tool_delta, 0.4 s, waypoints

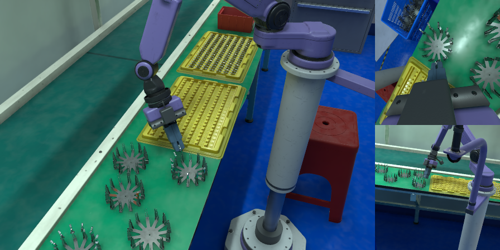R -26 619 689, 34 89 -31, -89 20 -41, 4. Camera 673, 0 62 78, 100 0 0

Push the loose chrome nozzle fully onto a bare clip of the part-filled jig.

R498501505499502502497
